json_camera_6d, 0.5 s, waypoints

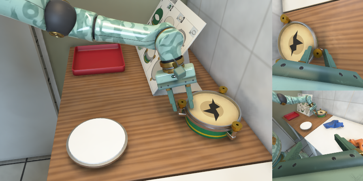R -209 211 100, 49 -8 87, 86 23 -46, 110. L 144 45 663, 29 90 34, -94 21 27, 40. Base. Camera 504, 0 -79 -62
{"right": {"position": [-0.209, 0.211, 0.100], "rotation": [0.161, -0.970, -0.182, 0.856, 0.229, -0.464], "gripper": 0.110}, "left": {"position": [0.144, 0.045, 0.663], "rotation": [-0.168, 0.395, -0.903, -0.942, 0.206, 0.266], "gripper": 0.040}, "base": [0.000, 0.000, 0.000]}

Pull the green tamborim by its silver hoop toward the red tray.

{"right": {"position": [-0.210, 0.211, 0.100], "rotation": [0.161, -0.970, -0.182, 0.856, 0.229, -0.464], "gripper": 0.110}, "left": {"position": [0.144, 0.045, 0.663], "rotation": [-0.168, 0.395, -0.903, -0.942, 0.206, 0.266], "gripper": 0.000}, "base": [0.000, 0.000, 0.000]}
